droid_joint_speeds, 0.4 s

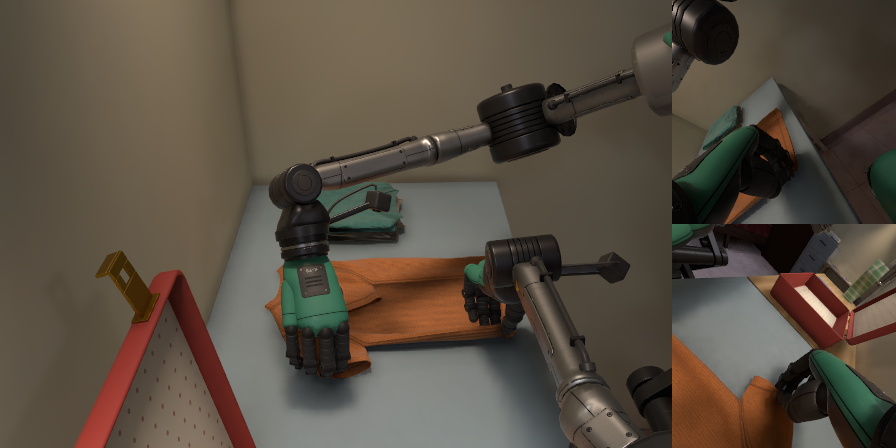R joints 61 29 -54 68 89 -82 -75, 535 -114 25, -1 -3 -100, -20 98 -3, 0, tips 15 46 121, 21 57 125, 5 54 123, -13 52 122, -28 53 110. L joints 67 17 -91 105 64 -47 -6, 307 -166 25, -1 -7 -100, 5 100 -7, 0, tips 15 -45 122, 22 -56 125, 3 -54 124, -12 -50 122, -27 -53 110. Torso joints 242. Base. Camera 499 539 630, 3 -85 -53, -100 0 -5

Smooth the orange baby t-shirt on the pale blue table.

[0.02, -0.08, 0.01, 0.01, -0.02, 0.03, 0.10, 0.99, 0.000, 0.000, 0.000, 0.000, 0.000, 0.000, -0.001, -0.005, 0.000, 0.000, -0.003, 0.000, 0.000, -0.002, 0.000, 0.03, 0.18, 0.02, 0.16, 0.06, -0.05, -0.03, 1.00, 0.000, 0.000, 0.000, 0.000, 0.000, 0.000, 0.000, 0.000, 0.000, 0.000, 0.000, 0.000, 0.000, 0.000, 0.000, 0.000, 0.000, 0.000, 0.000]
